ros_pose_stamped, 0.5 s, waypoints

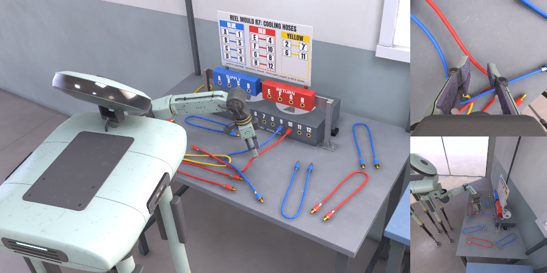R 653 -238 90, 9 -20 -98, -93 -37 -1, 30. Base. Camera -674 -620 1210, 73 32 -60, 32 -94 -11
pose: {position: {x: 0.6526, y: -0.2376, z: 0.0903}, orientation: {x: 0.822, y: -0.558, z: 0.093, w: 0.056}}
gripper: {position: 0.0304}
base: {forward: 0.0000, left: 0.0000, turn_left: 0.000}

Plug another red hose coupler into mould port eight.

pose: {position: {x: 0.5055, y: -0.1611, z: 0.0723}, orientation: {x: 0.615, y: -0.781, z: 0.066, w: 0.083}}
base: {forward: 0.0001, left: 0.0000, turn_left: 0.000}
